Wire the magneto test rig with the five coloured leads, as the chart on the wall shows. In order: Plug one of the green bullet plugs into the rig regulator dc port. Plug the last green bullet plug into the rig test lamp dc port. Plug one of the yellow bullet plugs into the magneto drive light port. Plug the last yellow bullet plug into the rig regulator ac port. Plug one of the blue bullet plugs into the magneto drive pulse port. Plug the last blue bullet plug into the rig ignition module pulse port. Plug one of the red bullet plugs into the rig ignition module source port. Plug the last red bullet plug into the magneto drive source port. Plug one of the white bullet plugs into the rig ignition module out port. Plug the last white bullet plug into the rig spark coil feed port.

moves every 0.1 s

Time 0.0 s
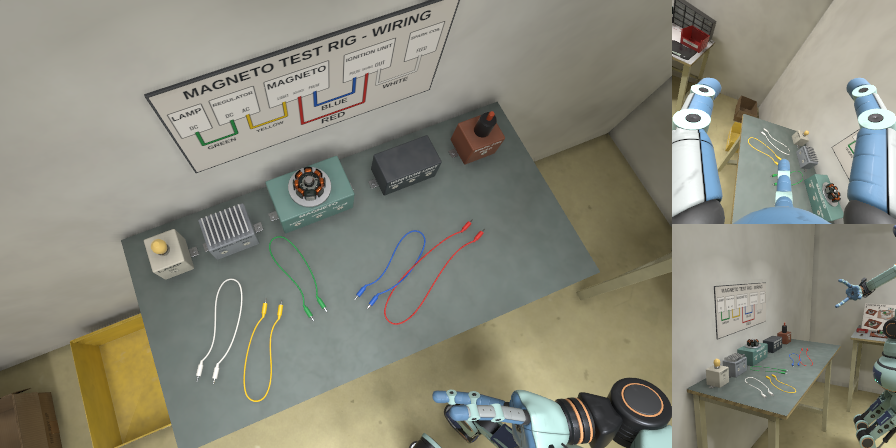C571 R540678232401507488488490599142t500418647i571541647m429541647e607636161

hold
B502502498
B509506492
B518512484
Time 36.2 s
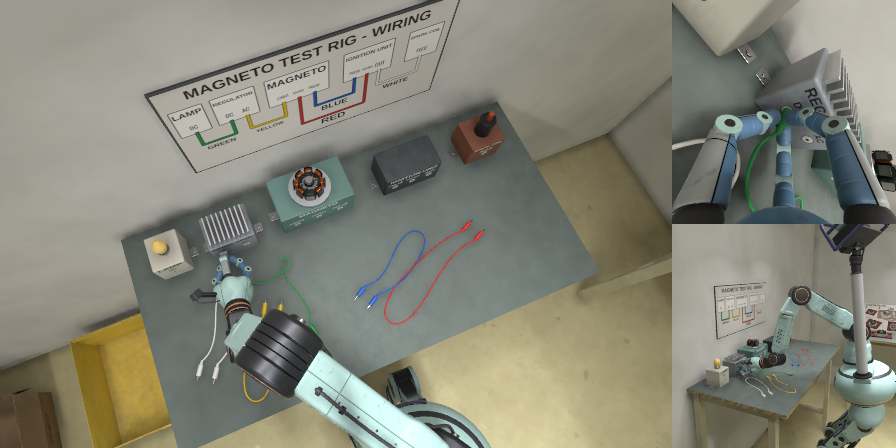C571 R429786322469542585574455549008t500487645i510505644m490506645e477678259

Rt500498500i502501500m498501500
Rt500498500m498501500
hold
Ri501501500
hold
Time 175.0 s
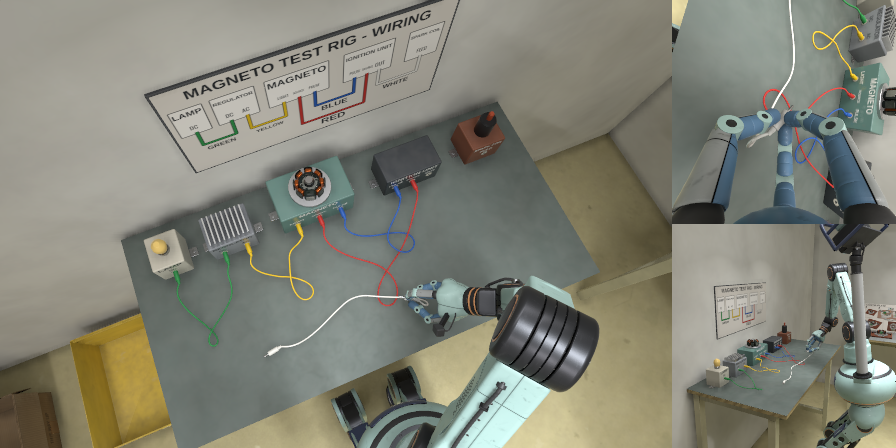C571 R544773296431571516485465592007t500487646i507505645m490507646e562649262

R531497522500519500500
R530497523500519500500
R529496525500519499500
R527496526500519499500
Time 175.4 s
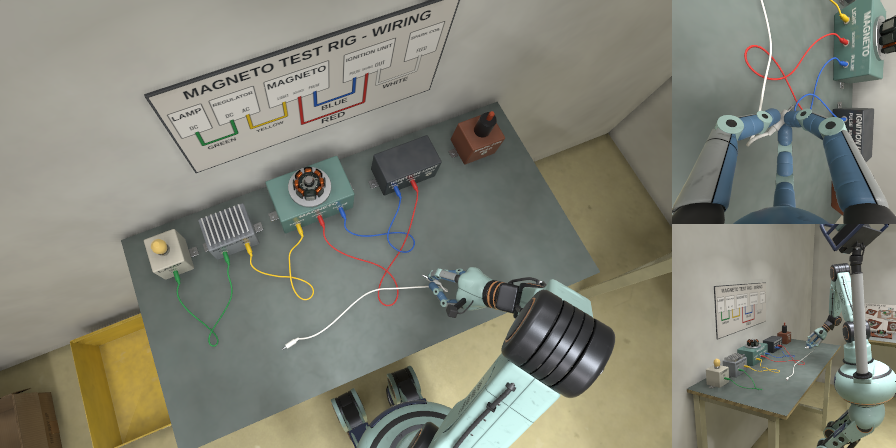C571 R558772307439571534512465593007t500487646i507505645m490507646e566649261

R526496528501520500500
R524496529501520500500
R522495531500519500500
R518495534500519500500t500504499m503496498
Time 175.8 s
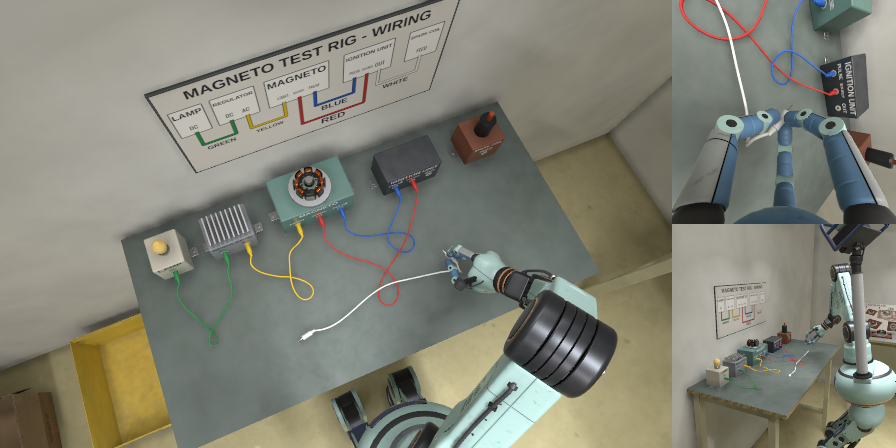C571 R570769322452571552541465584007t500487646i507505645m490507646e567649261

R515495536500519499500i499499499m504496498
R512494542501519499500
R507493548501518499500
R502494552500514500500m504495497
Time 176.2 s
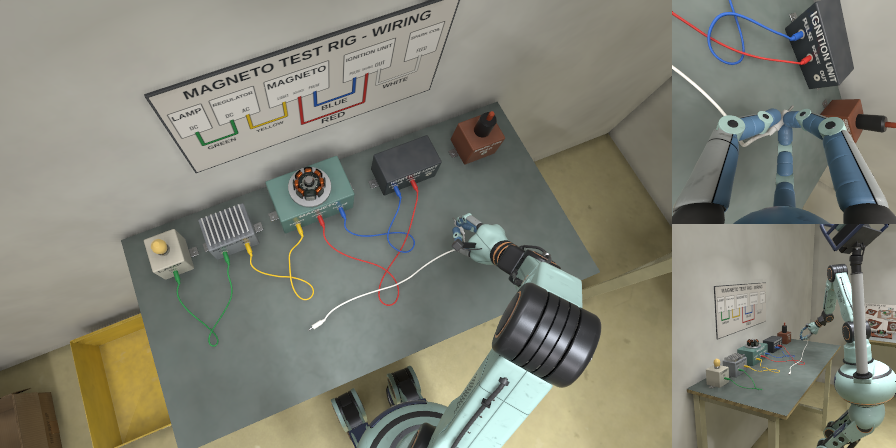C571 R575767342468571563561465571006t500487646i507504644m490508646e563650264

R497494553500510500500
R493495554501506499500
R489496551
R488498545
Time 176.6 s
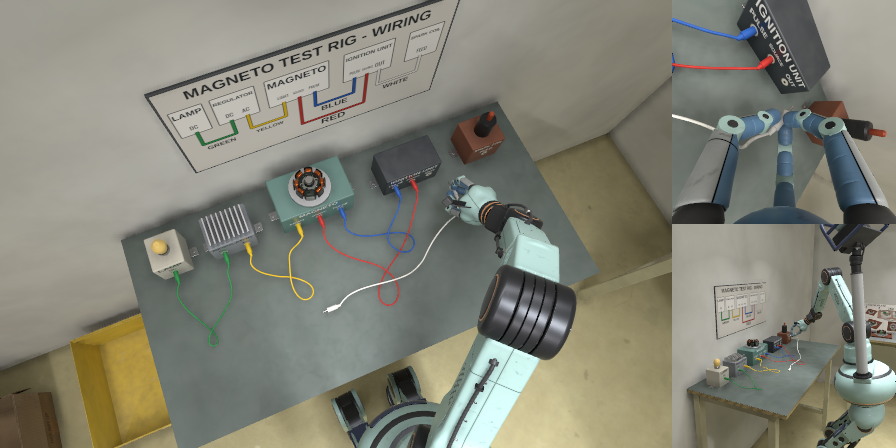C571 R572765364473571565566465566006t500487647i507504644m490507646e560655272

R489500536
R491501525
R494501514
R497501506i501500500m503496498
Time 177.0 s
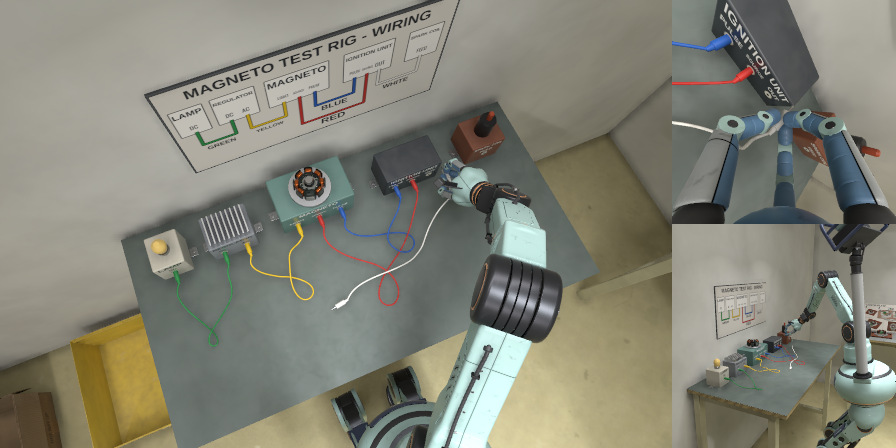C571 R569766374473571565566464566006t500487647i507504644m490507646e559659277

Rt500503499i501501501m502496499
hold
R500500500m502496498
R500500501m503496498
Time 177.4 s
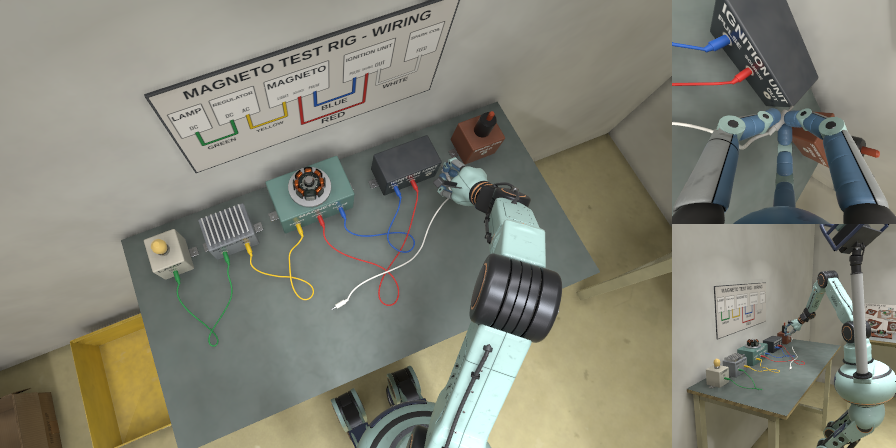C571 R569766374473571565566464566007t500487647i508505645m490507646e559660277

R498500507
R496500513
R495502516
R494504516
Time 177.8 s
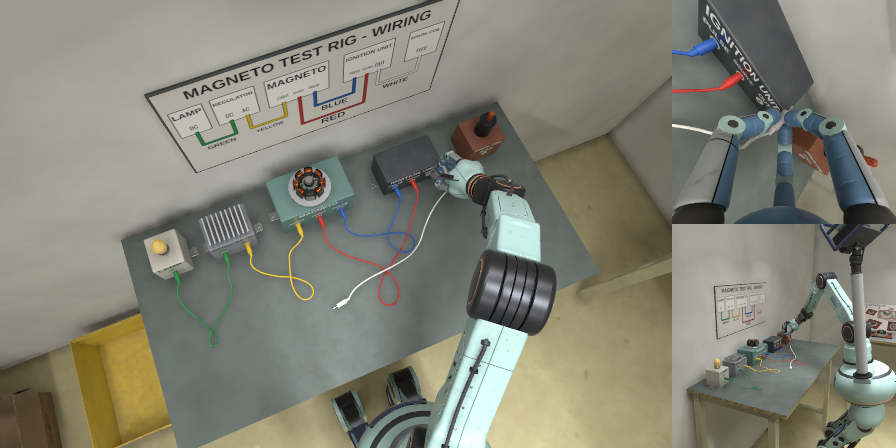C571 R567766379473571565566464566007t500487647i508505645m490507646e559662279

R495505514
R497507510
R498507505
R499506502t500502499m502497499
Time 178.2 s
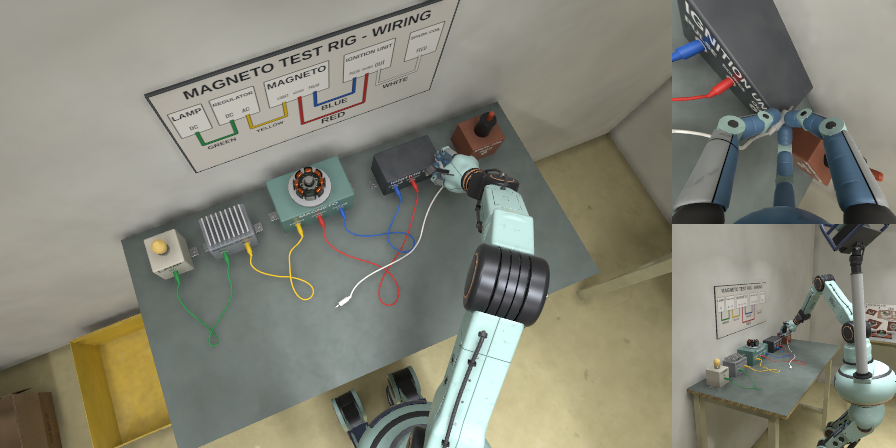C571 R566769383473571565566464566007t500487647i508505645m490507646e558665282

R500505500t500501500m501499500
R500505499t500499500i501501500m499501500
R501504499t500497500i503502500m497501500
R501504498t500496500i504502500m496501500
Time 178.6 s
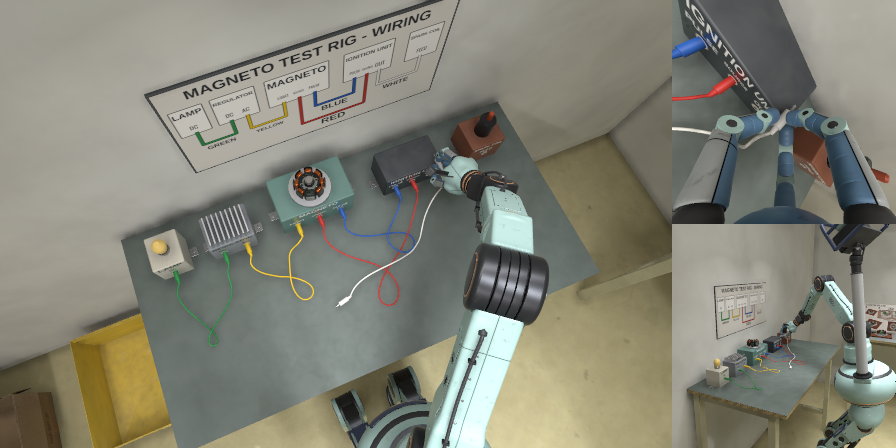C571 R566771383473571565566464566012t500485647i510506645m488509646e559666283

R501504498t500497500
hold
R500502499m500500499
hold
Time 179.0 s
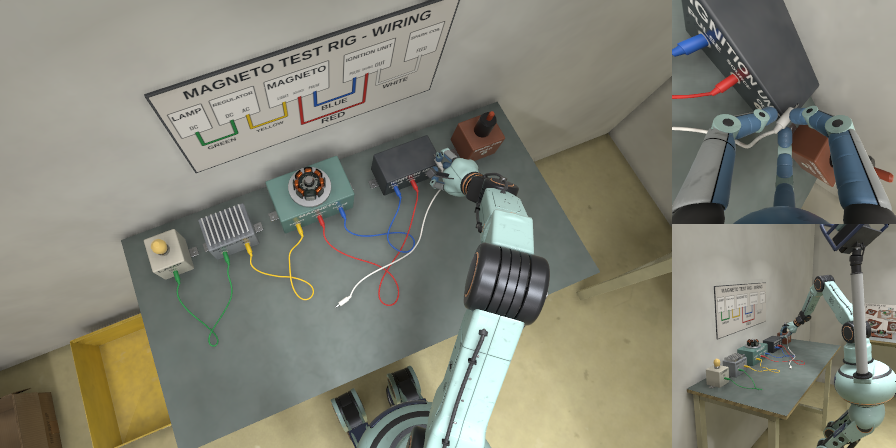C571 R566771382473571566566464566017t500483647i513508646m486509646e559666283

Ri498498499
hold
R500501500501500501500t500501500i501500501m498500501
R499503500506500504500t500505498i497498499m503497499
R499504500512500505500t500506498i495496498m505496498
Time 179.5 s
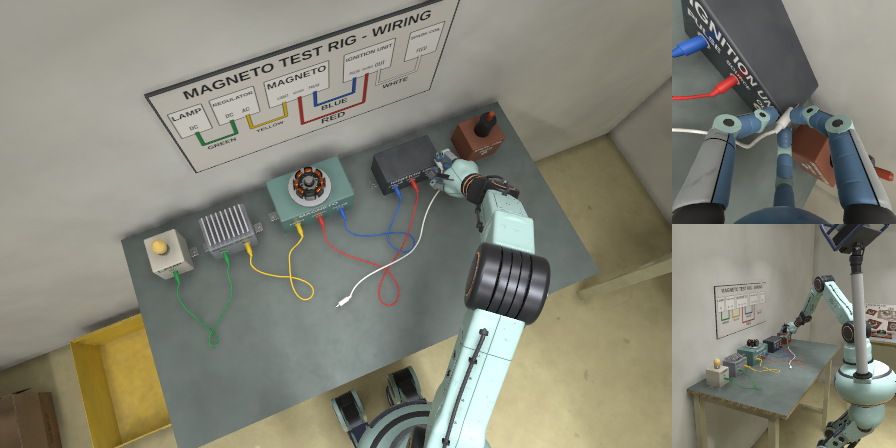C571 R566772382471567568567463564016t500484647i514508646m486509646e560667284

R501503500510500503500t500499500i500500501m500499501
Rt500497501i501500501
Rm498501502
R500500501t500504500m503498500
